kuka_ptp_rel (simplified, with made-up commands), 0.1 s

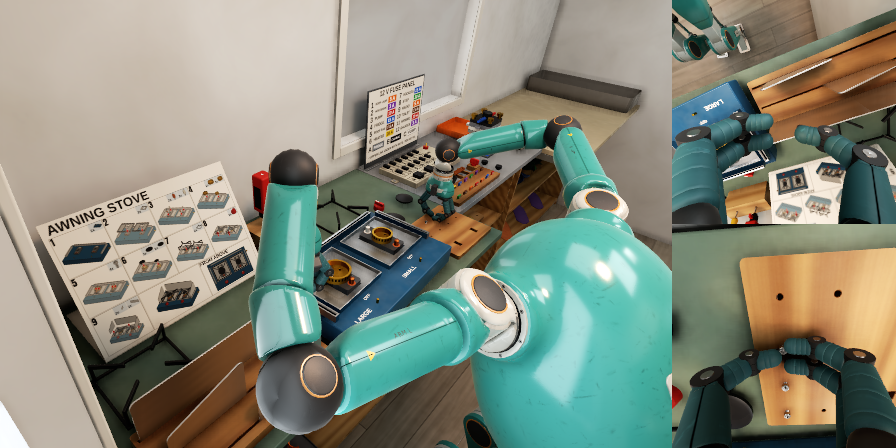R joints 123 80 -102 100 -79 71 35, 537 -300 13, 1 0 -100, -99 -14 -1, 2, tips 0 -11 129, 12 8 131, -12 7 130. L joints 144 120 -83 125 -62 110 115, 331 391 224, 0 0 -100, 25 97 0, 20, tips 0 19 129, 12 -18 131, -12 -18 131. Torso joints 346. Base. Camera -137 725 752, 62 -56 -55, -64 -76 5

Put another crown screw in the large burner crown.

R: PTP_REL {A1 0.26, A2 0.14, A3 0.17, A4 0.05, A5 0.16, A6 0.40, A7 -0.03}
R: GRIP(0.0)
L: GRIP(20.5)
